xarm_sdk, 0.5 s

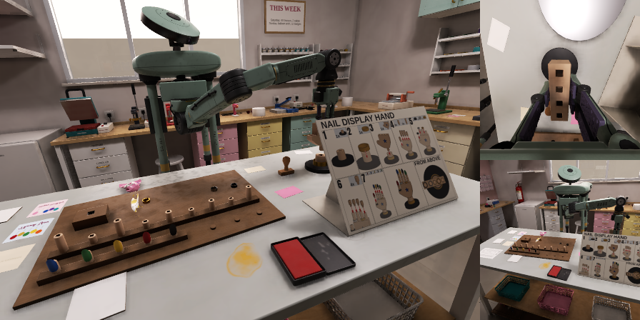R 553 488 182, 0 0 -100, 99 17 0, 28. Base. Camera 1282 -126 378, -89 31 -34, 34 94 -6
arm.set_servo_cartesian([552.5, 488.2, 182.0, 179.8, -0.2, 99.6])
arm.set_gripper_position(195)
base.move(0.0, 0.0, 0.0)

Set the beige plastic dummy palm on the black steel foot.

arm.set_servo_cartesian([552.4, 488.5, 165.3, 179.8, -0.2, 99.6])
arm.set_gripper_position(0)
